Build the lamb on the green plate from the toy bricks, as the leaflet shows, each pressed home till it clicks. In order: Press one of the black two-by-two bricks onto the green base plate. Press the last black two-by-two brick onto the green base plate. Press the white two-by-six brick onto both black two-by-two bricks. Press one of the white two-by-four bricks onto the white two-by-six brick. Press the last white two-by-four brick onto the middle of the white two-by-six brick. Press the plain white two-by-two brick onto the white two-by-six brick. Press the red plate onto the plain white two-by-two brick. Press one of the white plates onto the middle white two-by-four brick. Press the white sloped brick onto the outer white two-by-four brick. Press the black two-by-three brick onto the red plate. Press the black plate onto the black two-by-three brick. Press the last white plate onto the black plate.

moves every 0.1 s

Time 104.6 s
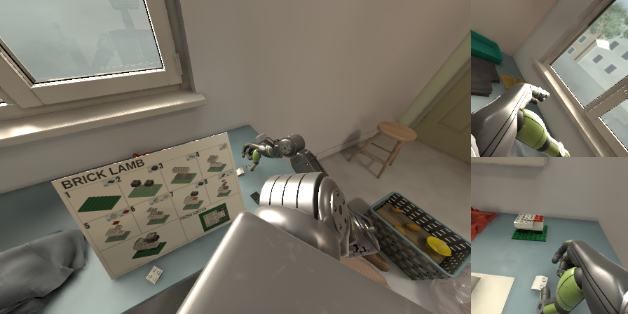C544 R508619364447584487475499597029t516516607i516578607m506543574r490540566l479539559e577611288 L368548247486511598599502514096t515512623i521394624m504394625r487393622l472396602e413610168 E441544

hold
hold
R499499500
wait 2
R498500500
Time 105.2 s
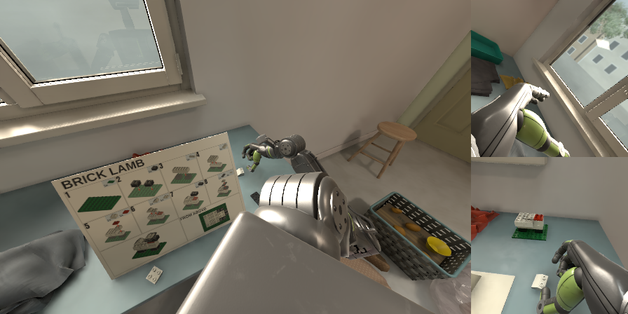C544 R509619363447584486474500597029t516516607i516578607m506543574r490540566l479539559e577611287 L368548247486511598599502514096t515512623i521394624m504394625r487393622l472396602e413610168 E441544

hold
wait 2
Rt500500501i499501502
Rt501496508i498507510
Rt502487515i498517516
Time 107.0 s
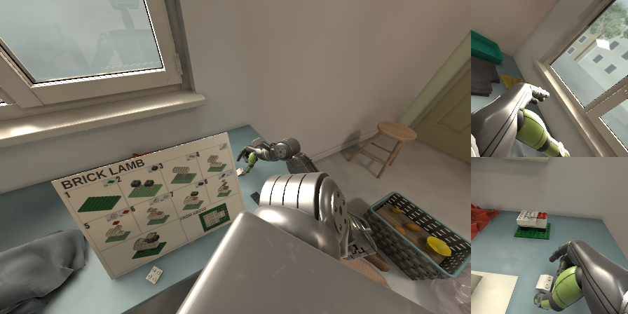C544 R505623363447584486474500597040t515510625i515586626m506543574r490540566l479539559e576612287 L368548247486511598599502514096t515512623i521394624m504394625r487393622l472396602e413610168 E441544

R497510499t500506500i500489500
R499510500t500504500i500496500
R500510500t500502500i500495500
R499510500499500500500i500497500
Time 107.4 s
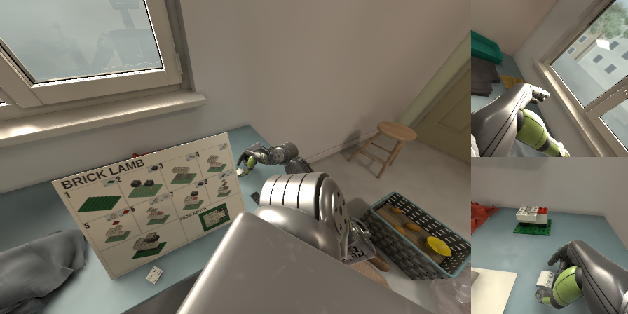C544 R505627362447584486474500597029t515516625i515577626m506543574r490540566l479539559e575614285 L368548247486511598599502514096t515512623i521394624m504394625r487393622l472396602e413610168 E441544

R499510500t500500499
R500507500t500508499i501491499m500500498r500500499l500500499
Rt500501500i500499500m500501500r499500500l501500500
hold
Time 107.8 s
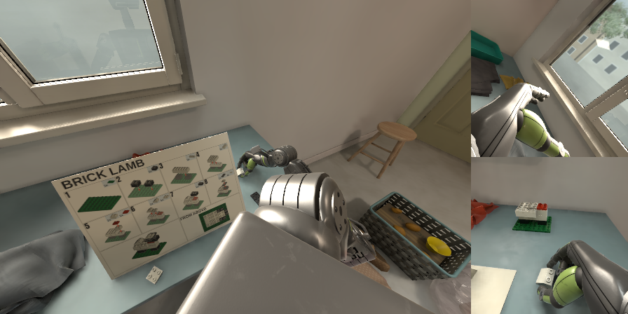C544 R505630363447584486474500597023t515520624i515573625m506544574r490540565l479539559e574614284 L368548247486511598599502514096t515512623i521394624m504394625r487393622l472396602e413610168 E441544

Rm500500501r500500501l500500501
Rt500500501i500499500
Rt500505500i500495500
Ri500494500
Rt500506500i500495500
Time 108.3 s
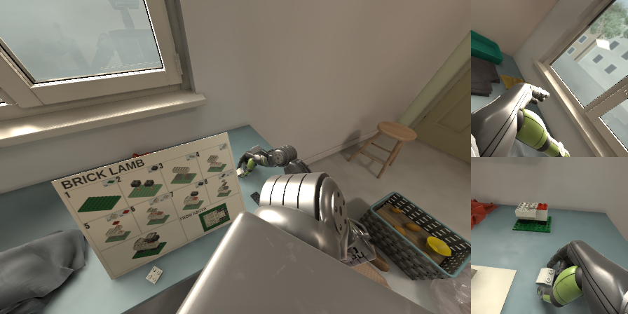C544 R505630363447584486474500597022t515521625i515572626m506543574r490540566l478539560e574614284 L368548247486511598599502514096t515512623i521394624m504394625r487393622l472396602e413610168 E441544

Rt500504500i500494500
Rt500504500i500494500
Rt500502499i500497499
Rt501516496i502485495m500500498r500500498l501500498
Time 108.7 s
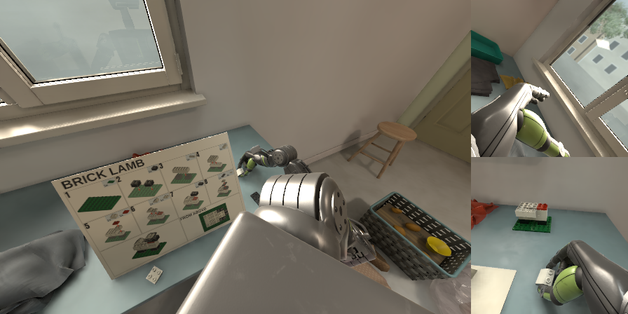C544 R505630363447584486474500597017t515524625i515568626m507543574r490540566l478539560e574614284 L368548247486511598599502514096t515512623i521394624m504394625r487393622l472396602e413610168 E441544

Rt502529490i504473489m500500497r500500497l501500497
Rt504536486i506466485m500500497r500500497
Ri506467485m500500497r500500497l501500497
R499494501500499500500t504536486m500500497r500500497
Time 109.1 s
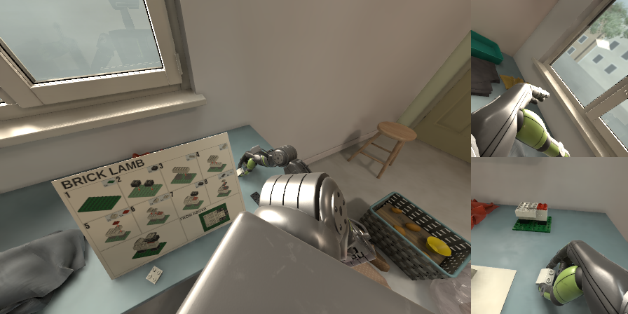C544 R505630363447584486474500597014t515526624i515566625m507544571r490540563l479539557e574614284 L368548247486511598599502514096t515512623i521394624m504394625r487393622l472396602e413610168 E441544

R498487503500497500500m500500497r500500497l500500498
R494481510500493500500i505466485m500500497r500500497l500500498
R488477519500490500500
R480477526500488500500m500500497r500501497l500501498
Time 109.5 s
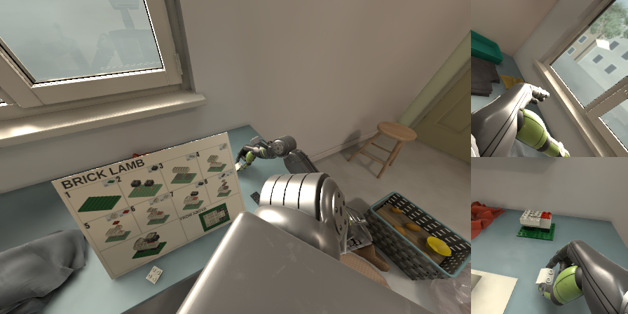C544 R502623367449584481465500594014t515526624i516566625m507544567r490540559l479539554e575611295 L368548247486511598599502514096t515512623i521394624m504394625r487393622l472396602e413610168 E441544

R472478529501488500500
R467479529501491500500i506466484m500500497l500501498
R464480527500494500500
R462482525500497500500m500501498r499501499l500501499
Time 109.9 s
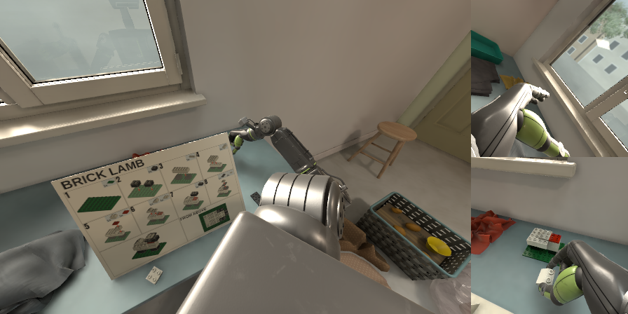C544 R489614379452584474452500588014t515526624i515566625m507544564r490541557l479540552e570604317 L368548247486512598599502514096t515512623i521394624m504394625r487393622l472396602e413610168 E441544

R461484524
R460486523
R458488521r500502499l500501499
R460492518
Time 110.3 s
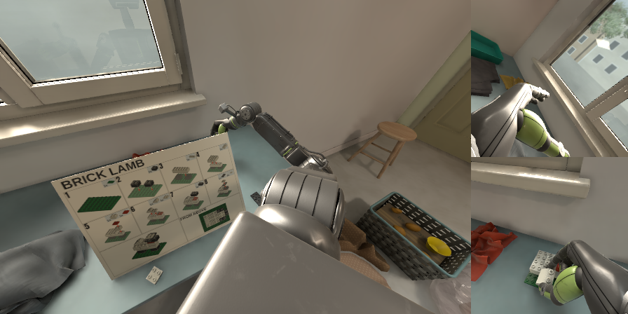C544 R472608389453584473451501587014t515526624i515566625m507545563r490542556l478542551e560596334 L368548247486512598599502514096t515512623i521394624m504394625r487393622l472396602e413610168 E441544

R464498514
R473503509
R483507504
R491508500
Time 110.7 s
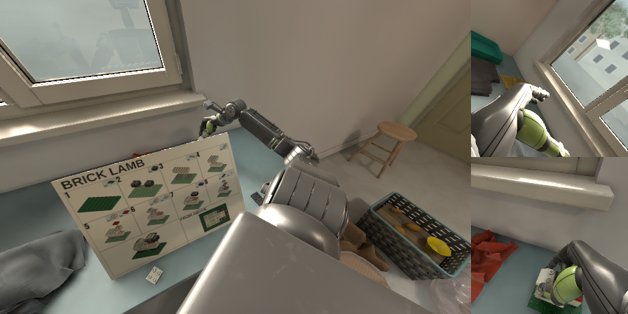C544 R461609394453584474452500588014t515526624i515566625m507545563r490543556l478542551e553592340 L368548247486512598599502514096t515512623i521394624m504394625r487393622l472396602e413610168 E441544

R496505499
hold
hold
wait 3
R500498498
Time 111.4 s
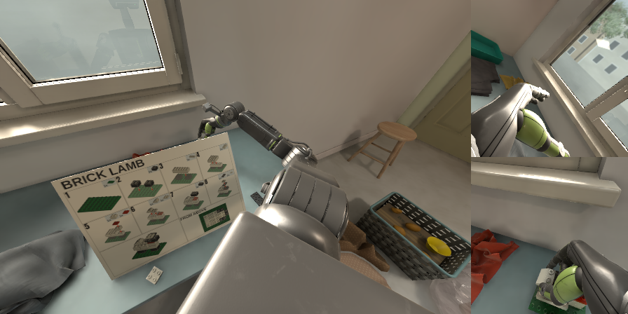C544 R459611394452584474452500588014t515526624i515566625m507545563r490543556l478542551e552593340 L368548247486512598599502514096t515512623i521394624m504394625r487393622l472396602e413610168 E441544

hold
hold
R501499499
R502501500
R503503501499501500500
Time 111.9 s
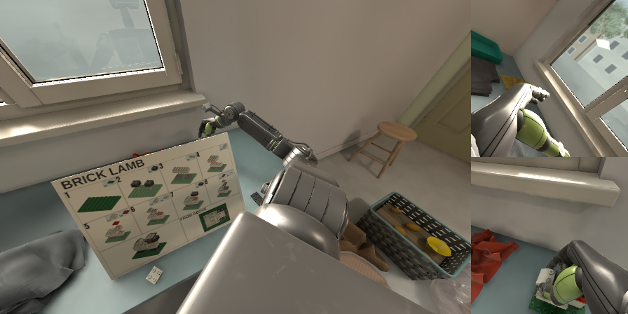C544 R460611394452584474452500588014t515526624i515566625m507545563r490543556l478542551e552593340 L368548247486512598599502514096t515512623i521394624m504394625r487393622l472396602e413610168 E441544

R502504501
R501503501
R501501500
R501500500
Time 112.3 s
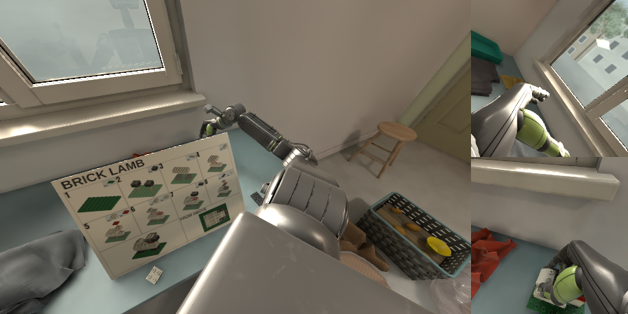C544 R461613395452584473453501588014t515526624i515566625m507545563r490543556l478542551e552594339 L368548247486512598599502514096t515512623i521394624m504394625r487393622l472396602e413610168 E441544

R500500500
R500501500
R500501499
hold
R500501499
